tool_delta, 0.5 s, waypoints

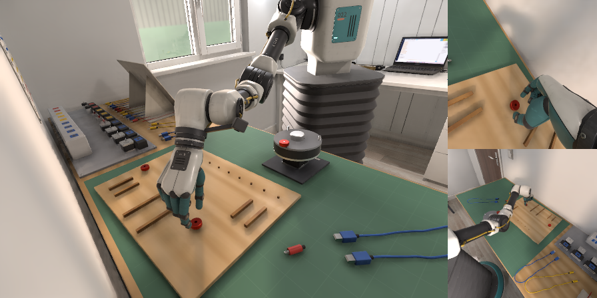R -95 340 354, 0 100 0, -33 0 -94, 23, tips 15 20 124, 15 73 125, 6 44 74, -10 40 66, -21 39 59. Base. Camera 387, -4 48 88, 100 9 0

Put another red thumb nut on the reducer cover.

R501500522500501501499t500500500i500500500m500500500r500500499l500500500 B500500500
